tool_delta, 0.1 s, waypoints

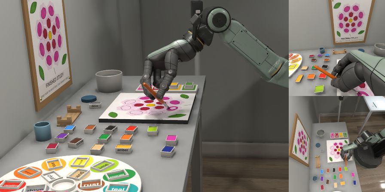R 13 337 1141, -25 79 -56, -88 6 47, 6, tips 20 42 149, 31 66 150, 8 69 150, -14 52 68. Camera 425, -2 29 96, 100 5 0

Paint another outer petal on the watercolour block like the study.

R483493488500500498494t504518494i497488495m499495498r500499500
